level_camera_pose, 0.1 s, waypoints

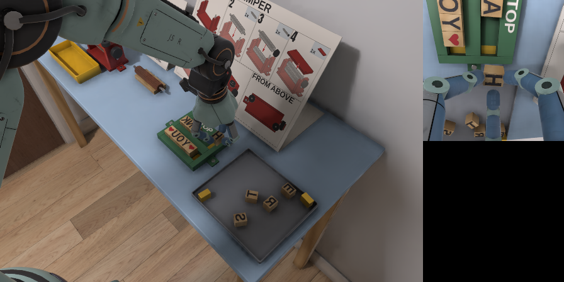R 2 613 497, 8 99 7, 96 -10 27, 24, tips 0 -22 146, 18 12 147, -15 8 144. Base. Camera 687, -2 79 62, 100 3 0
R500653374508599507596490527024t500500500i500500500m500500500 B500500500

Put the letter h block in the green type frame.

R493655382509599509596489524010t500504498i496494498m499501500
